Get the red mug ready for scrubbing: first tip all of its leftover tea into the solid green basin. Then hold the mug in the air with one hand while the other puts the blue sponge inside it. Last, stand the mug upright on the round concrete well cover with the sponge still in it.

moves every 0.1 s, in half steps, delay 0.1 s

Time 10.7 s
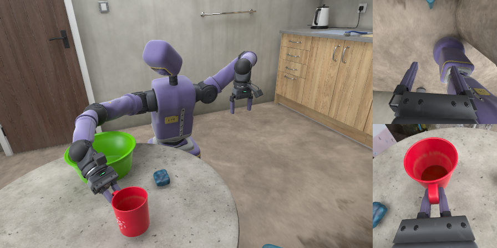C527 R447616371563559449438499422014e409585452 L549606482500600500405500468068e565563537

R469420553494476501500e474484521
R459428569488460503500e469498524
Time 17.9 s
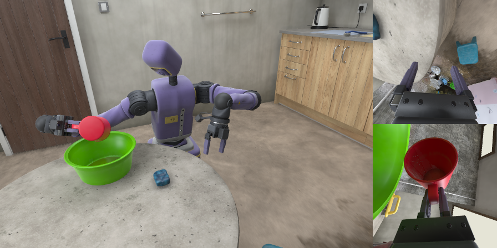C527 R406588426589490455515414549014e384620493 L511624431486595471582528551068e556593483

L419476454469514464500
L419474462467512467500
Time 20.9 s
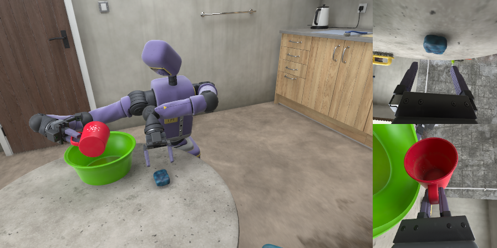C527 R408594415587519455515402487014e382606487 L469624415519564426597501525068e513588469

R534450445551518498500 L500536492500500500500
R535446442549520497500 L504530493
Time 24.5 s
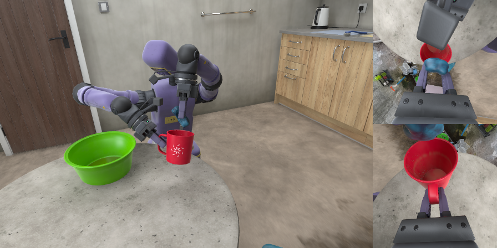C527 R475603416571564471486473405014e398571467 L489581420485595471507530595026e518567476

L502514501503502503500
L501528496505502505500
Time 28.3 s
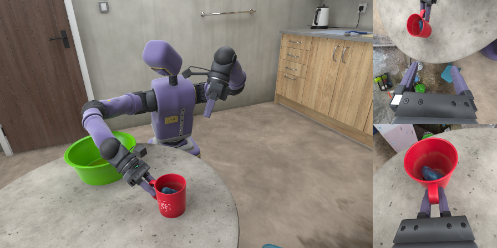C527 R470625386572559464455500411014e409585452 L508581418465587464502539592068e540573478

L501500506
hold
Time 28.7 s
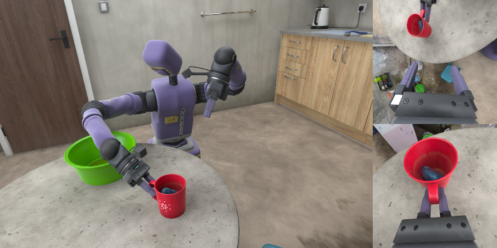C527 R470625386572559464455500411014e409585452 L508581418465587464502539592068e540573478

hold
hold
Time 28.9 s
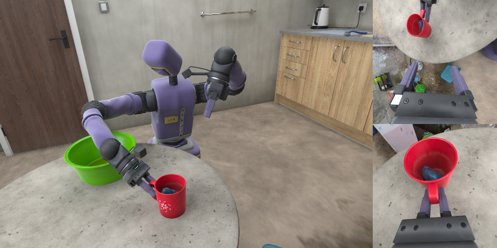C527 R470625386572559464455500411029e409585452 L508581418465587464502539592068e540573478

hold
hold
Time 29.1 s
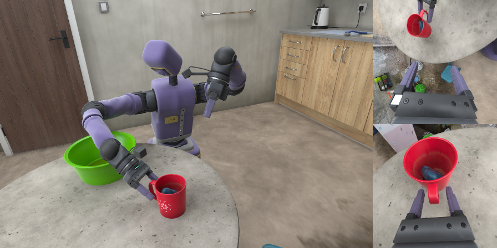C527 R470625386572559464455500411045e409585452 L508581418465587464502539592068e540573478

R501498504
R499496504500500500523
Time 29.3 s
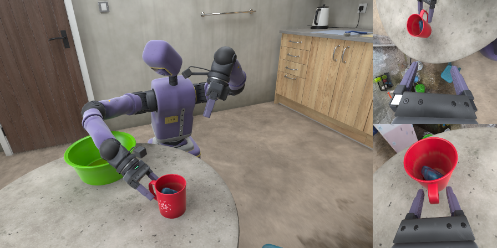C527 R470625386572559464455500411045e409585452 L508581418465587464502539592068e540573478

R492482508
R483462514
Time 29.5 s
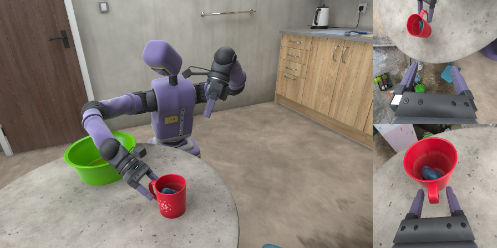C527 R469623386572559464455500411050e408584453 L508581418465587464502539592068e540573478

R474444519
R464428523
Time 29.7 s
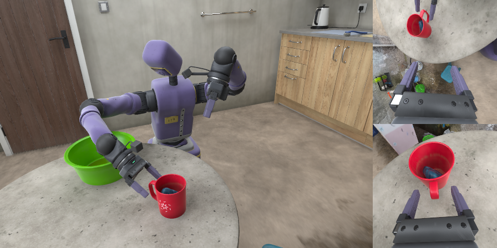C527 R466617388572559464455500411068e405581455 L508581418465587464502539592068e540573478

R460424524
R464426523
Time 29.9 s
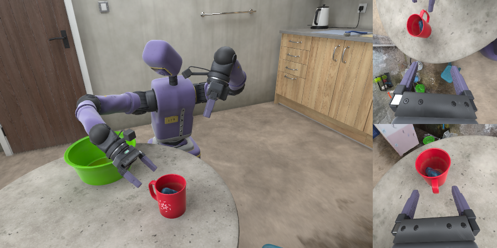C527 R461609390572559464455500411068e402579459 L508581418465587464502539592068e540573478

R472442519
R480458513
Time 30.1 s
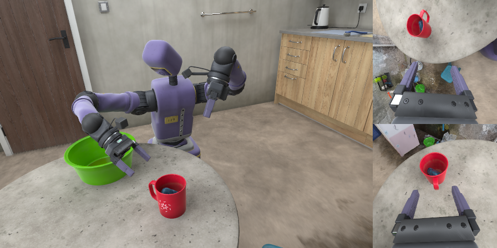C527 R458602392572559464455500411068e400577461 L508581418465587464502539592068e540573478

R492478508
hold
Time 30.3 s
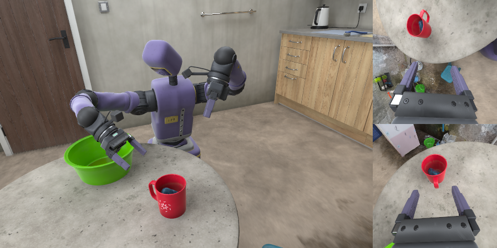C527 R457600392572559464455500411068e400576462 L508581418465587464502539592068e540573478

R501498504
hold
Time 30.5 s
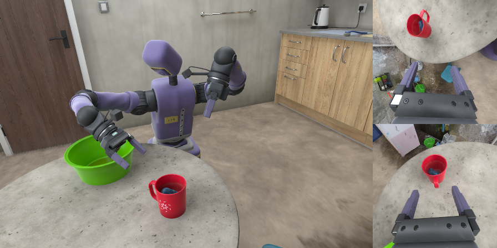C527 R457600392572559464455500411068e400576462 L508581418465587464502539592068e540573478

hold
hold
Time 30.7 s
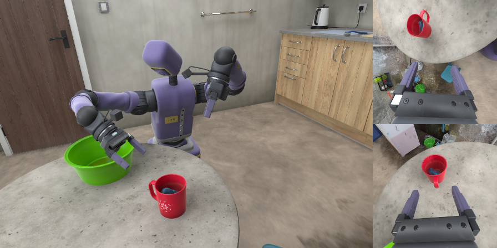C527 R457600392572559464455500411068e400576462 L508581418465587464502539592068e540573478

hold
hold
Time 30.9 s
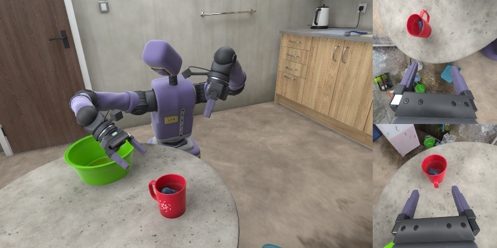C527 R457600392572559464455500411068e400576462 L508581418465587464502539592068e540573478

hold
hold
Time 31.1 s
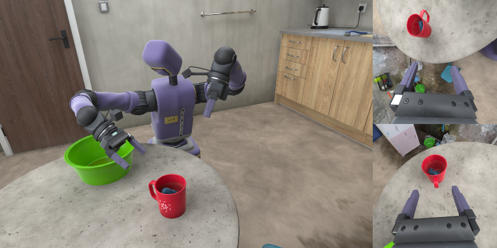C527 R457600392572559464455500411068e400576462 L508581418465587464502539592068e540573478

hold
hold
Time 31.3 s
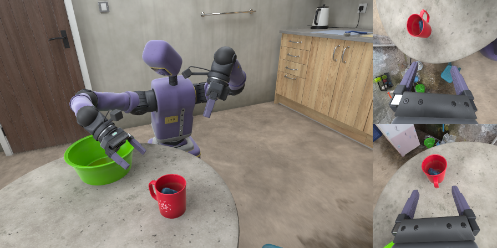C527 R457600392572559464455500411068e400576462 L508581418465587464502539592068e540573478

hold
hold
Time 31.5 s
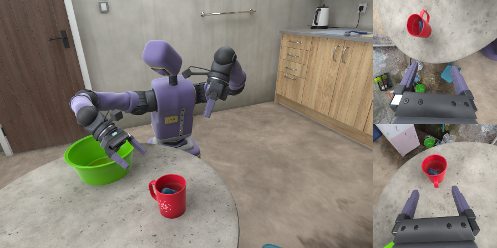C527 R457600392572559464455500411068e400576462 L508581418465587464502539592068e540573478

hold
hold
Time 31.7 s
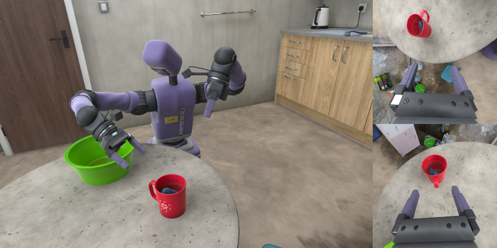C527 R457600392572559464455500411068e400576462 L508581418465587464502539592068e540573478

done
